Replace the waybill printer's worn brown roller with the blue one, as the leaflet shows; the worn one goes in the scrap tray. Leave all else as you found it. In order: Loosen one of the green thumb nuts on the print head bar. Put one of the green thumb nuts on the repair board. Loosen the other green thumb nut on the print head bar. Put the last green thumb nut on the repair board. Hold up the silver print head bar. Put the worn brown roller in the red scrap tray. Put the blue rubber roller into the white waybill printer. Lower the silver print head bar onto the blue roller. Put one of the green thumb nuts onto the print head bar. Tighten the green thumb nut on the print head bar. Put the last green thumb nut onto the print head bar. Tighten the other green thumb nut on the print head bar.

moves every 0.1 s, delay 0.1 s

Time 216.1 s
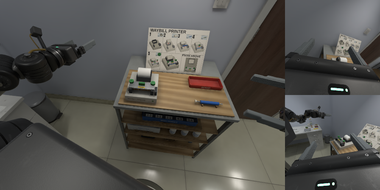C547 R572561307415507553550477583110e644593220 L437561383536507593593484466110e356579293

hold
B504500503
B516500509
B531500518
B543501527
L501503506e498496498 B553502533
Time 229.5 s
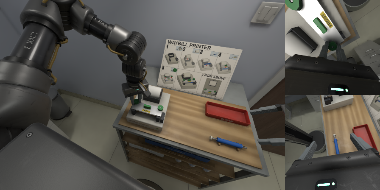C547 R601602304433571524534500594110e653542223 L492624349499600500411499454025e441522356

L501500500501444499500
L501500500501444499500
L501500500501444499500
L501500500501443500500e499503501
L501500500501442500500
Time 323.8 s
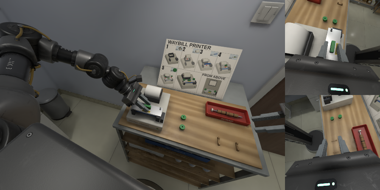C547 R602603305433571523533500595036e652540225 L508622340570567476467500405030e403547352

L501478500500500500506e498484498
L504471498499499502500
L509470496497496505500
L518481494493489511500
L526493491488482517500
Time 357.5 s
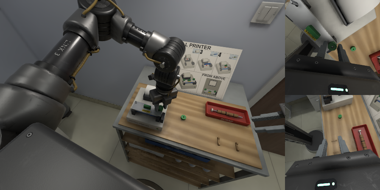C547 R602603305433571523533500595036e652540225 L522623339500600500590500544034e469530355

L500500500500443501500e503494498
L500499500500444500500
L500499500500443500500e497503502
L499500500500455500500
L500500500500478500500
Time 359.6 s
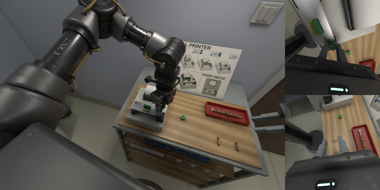C547 R602603306433571523533500595036e652540225 L522623339500600500591500541026e470526354

L500500501500557500500e503490496
L500500501500556500500
L500500501500556500500
L501500501500557500500e503491496
L501500501500557500500
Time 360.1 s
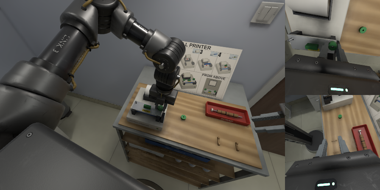C547 R602603306433571523533500595036e652540225 L522623338500600500587500450026e471523352

L501500501500557500500
L501500501500557500500e504490495
L501500501500557500500
L501500501500558500500
L501500500500557500500e505491495
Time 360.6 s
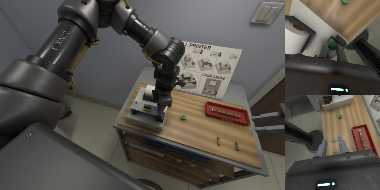C547 R602603306433571523533500595036e652540225 L522623339500600500490500401026e473517349

L502500500500557500500
L501500500500556500500e501501500
L501500500500557500500
L501500500500557500500e500500500
L501500499500558500500e500502501
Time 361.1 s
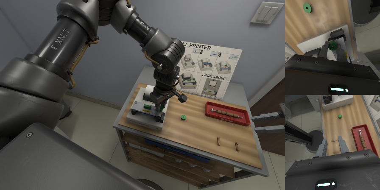C547 R602603305433571523533500595036e652540225 L522624339500600500414500449026e474516348

L501500499500557500500
L501500499500545500500
L500500500500523500500
hold
hold
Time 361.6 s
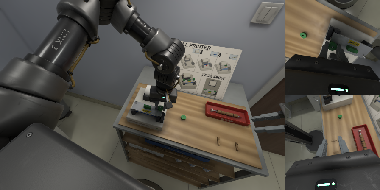C547 R602603305433571523533500595036e652540225 L522624339500600500402500518025e474516348

hold
L500500500500501500510
L500500500500501500509
hold
hold
L500494500500494500500
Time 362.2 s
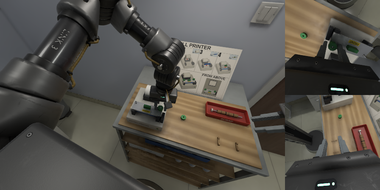C547 R602603305433571523533500595036e652540225 L522624339500600500402500519034e474516348

L500485500500484500500
L501477500500474500500
L505474500500466500503
L510478500500460500500
L516487500500455500500
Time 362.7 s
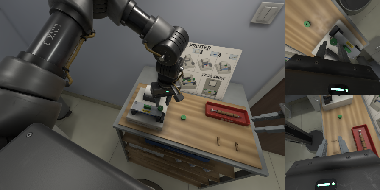C547 R602603305433571523533500595036e652540225 L525613339500600500405500469037e472511347

L521494500500452500500
L524499501500450500500e519508496
L525500500500451500500
L526500500500450500500
L525500500500451500500
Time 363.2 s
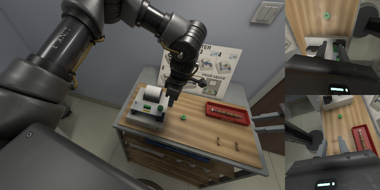C547 R602603305433571523533500595036e652540225 L537611339500600500466500406037e481515345

L524501501500451500500
L523502500500451500500
L522504500501451500500
L519507500501451500500
L517509500500450500500e516510494
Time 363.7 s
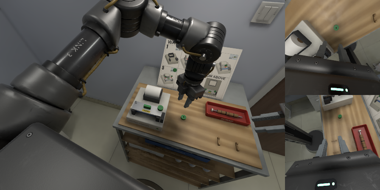C547 R602603305433571523533500595036e652540225 L548612339500600500546500411037e489522343

L515513500500458500500e515508493
L515519500501471500500e516514494
L512529500501480500500e515524497
L508539501500482499500
L503539501500485499500
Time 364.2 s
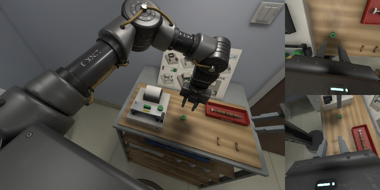C547 R602603306433571523533500595036e652540225 L556626339500600500590500457037e499534341

L500531500500489500500
L500519499501493500500
L500508500
hold
hold
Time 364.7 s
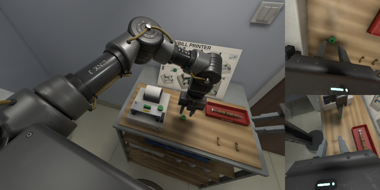C547 R602603306433571523533500595036e652540225 L556635339500600500594500467037e500542341

hold
hold
L500506500
L500513500
L500519500
L500521500
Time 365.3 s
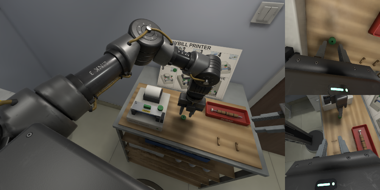C547 R602603306433571523533500595036e652540225 L556638339500600500594500467037e500544341

L499520500
L499515500
L500508499
hold
hold
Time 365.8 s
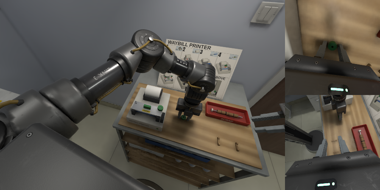C547 R602603305433571523533500595036e652540225 L556647339500600500594500467037e502550341

L500499501500500500477
hold
L499500500
hold
hold
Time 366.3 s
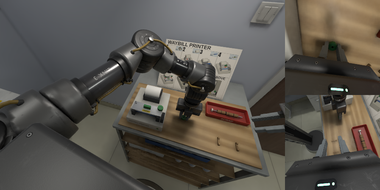C547 R602603305433571523533500595036e652540225 L556647339500600500594500467025e502550341

L500500500
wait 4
L500501500
hold
hold
L500490500500496500500
L500478500500492500500
L500463500500488500500
L498454499499485500500
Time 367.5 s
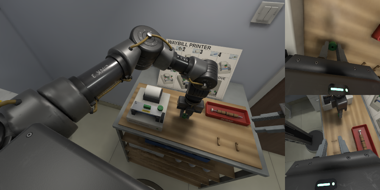C547 R602603305433571523533500595036e652540225 L556638339500600500597500477025e500545341

L495448501500482500500e490460501
L491449502500479500500e488454499
L482458503499472500500e481461503
L472469504499465500500e473470508
L462481506499457501500e466480513
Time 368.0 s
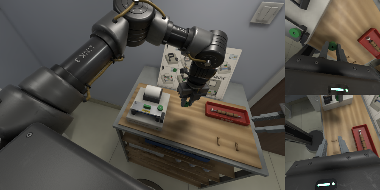C547 R602603306433571523533500595036e652540225 L550616340501600500599499517025e494528343

L454490507499452501500e459486516
L450496507500451500500e454491517
L447498507500450500500e451497517
L446500508499450501500e449500516
L446500508499450501500e451494510
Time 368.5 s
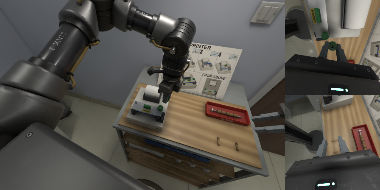C547 R602603305433571523533500595036e652540225 L526612344501600500550499587025e471521351

L446501508500450500500e450495507
L446501507500450500500e448501506
L449502507499451500500e450506504
L454505507499453501500
L471513504500461501500
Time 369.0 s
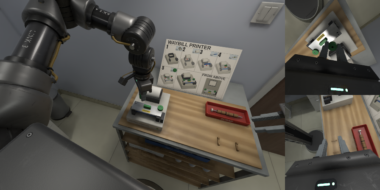C547 R602603305433571523533500595036e652540225 L498612348501600500462500592025e444520356

L487518501500469501500
L497513500500482501500
L500504500500494500500
L500500500
hold
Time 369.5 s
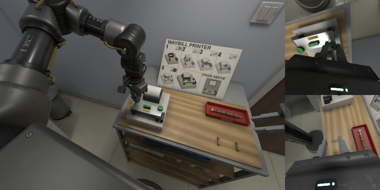C547 R602603305433571523533500595036e652540225 L492618349500600500431500572025e436526357

L500500500
L500503500
L500505499
L500506499
L500505500
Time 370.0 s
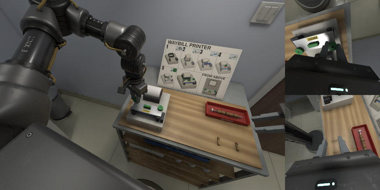C547 R602603305433571523533500595036e652540225 L492619349500600500431500572025e437527357

L500504500
hold
hold
hold
L500503500
L500507500500504500500
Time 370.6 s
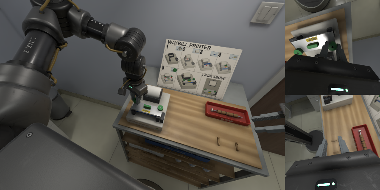C547 R602603305433571523533500595036e652540225 L492621349500600500431500572025e437528358

L500506500500523500500e503499500
L500502500500544500500
L500501500500554500500
L499501500500557500500
L499501500500557500500e501496499
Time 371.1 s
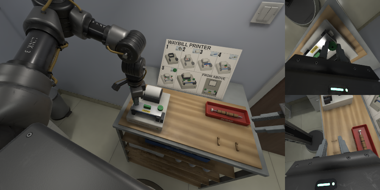C547 R602603306433571523533500595036e652540225 L492623349500600500488500599025e438528358

L499501500500557500500
L500501500500557500500
L500501500500556500500e502496499
L500501500500556500500
L500501500500556500500
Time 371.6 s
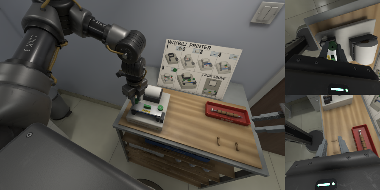C547 R602603305433571523533500595036e652540225 L493622349500600500580500561025e439526357

L500501500500558500500e501495499
L500501500500557500500
L500501500500557500500
L500501500500557500500e502496499
L500501500500557500500
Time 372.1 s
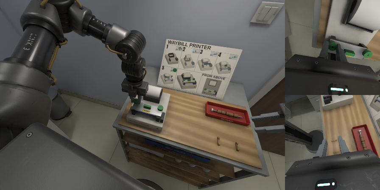C547 R602603305433571523533500595036e652540225 L493623349500600500588500452025e440523356

L500501500500557500500
L500501500500556500500e502496499
L500501500500557500500
L500501500500557500500
L500501500500557500500e503496498
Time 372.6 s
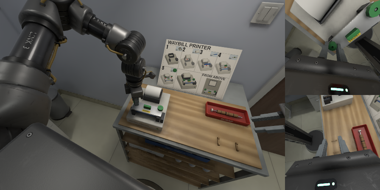C547 R602603306433571523533500595036e652540225 L492623349500600500513500401025e440522356

L500501500500557500500
L500501500500557500500
L500501500500557500500e499506502
L500501500500557500500
L500501500500556500500
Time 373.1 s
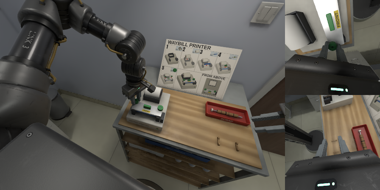C547 R602603305433571523533500595036e652540225 L492623349500600500415500448025e440522356

L500501500500553500500
L500501500500533500500
L500501500500512500500
hold
L500501500500500500500
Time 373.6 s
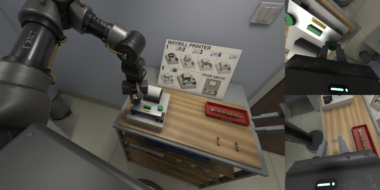C547 R602603305433571523533500595036e652540225 L492623349500600500400500497025e441521356

hold
L500501500500500500510
L500501500500499500509
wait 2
L500500500500496500500
L500499500500477500500
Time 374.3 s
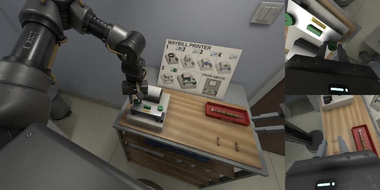C547 R602603305433571523533500595036e652540225 L492623349500600500400500496034e441521356

L500499500500456500500e499501500
L500500500500446500500
L500500500500444500500
L500500500500444500500e499503501
L500500500500444500500
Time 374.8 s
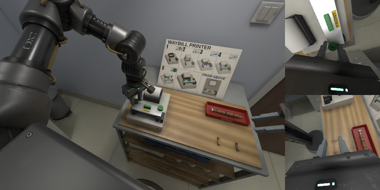C547 R602603305433571523533500595036e652540225 L492623349500600500429500429034e440523356

L500500500500443500500
L499500500500443500500
L499500500500443500500e499502500
L500500500500443500500
L500499500500443501500
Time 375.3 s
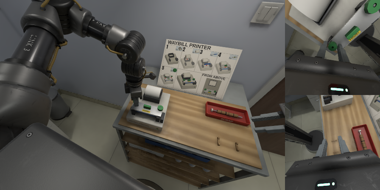C547 R602603305433571523533500595036e652540225 L492623349500600500525500403034e439525357

L500499500500444501500
L500500500501444500500e500503501
L500500500501444500500
L500500500500443500500
L500500500500443500500e498504501
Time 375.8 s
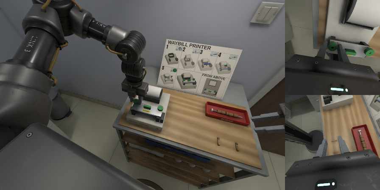C547 R602603305433571523533500595036e652540225 L492623349500600500596500473034e438527357

L500500500500443500500
L500500499500444500500e500501500
L500500499500443500500
L500499500500444500500
L500500500500443500500
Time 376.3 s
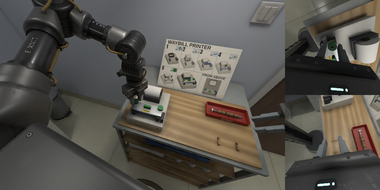C547 R602603305433571523533500595036e652540225 L493623349500600500563500577034e438529358

L499500500500443500500e498503501
L499500500500443500500
L500500500500444500500
L500500500500443500500e501496499
L500499500500448500500e502490498
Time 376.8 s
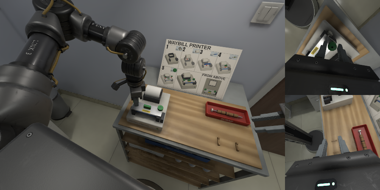C547 R602603305433571523533500595036e652540225 L492623349500600500474500597034e437531358

L500499500500467500500
L500500499500487500500
hold
L500500500500500500480
hold
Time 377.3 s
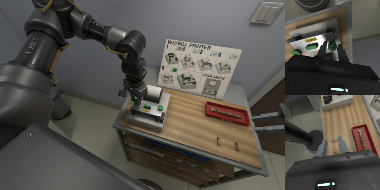C547 R602603305433571523533500595036e652540225 L492623349500600500430500572034e438529358

hold
hold
hold
hold
L500500500500504500500
